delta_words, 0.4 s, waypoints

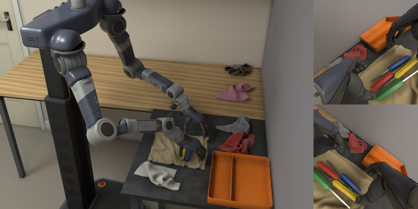R 146 1082 1267, 7 99 15, 100 -6 -5, 82, tips 15 -2 125, 21 95 126, 4 95 126, -12 95 122, -27 93 108. L 176 1081 1423, -1 99 -16, -93 6 37, 82, tips 15 1 125, 21 -95 125, 4 -95 126, -13 -95 122, -28 -96 106. Base. Camera 1129, -1 54 84, 100 1 0

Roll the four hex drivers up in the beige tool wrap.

R left 18 up 1 away 8 tipaway 2 cw 1 tipright 1t500501500i500500500m500500500r500500500l499503499 L left 20 up 1 near 1 tipnear 2 ccw 1 open 1t500500500i500500500m500500500r500500500l500500500 B500500500
